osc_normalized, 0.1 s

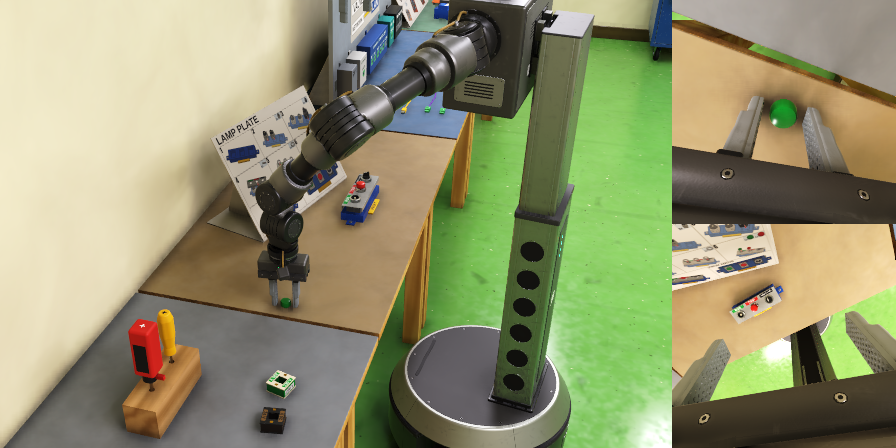R 452 -50 502, 0 0 -100, -14 -99 0, 110. L 355 600 18, 0 0 -100, 97 24 0, 39. Base. Camera -379 1968 1166, 35 -78 -52, -92 -40 0

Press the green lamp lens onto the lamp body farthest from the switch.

[0.000, 0.000, 0.000, 0.000, 0.000, 0.000, -1.00, 0.000, 0.000, 0.000, 0.000, 0.000, 0.000, 1.00, 0.000, 0.000, 0.000]
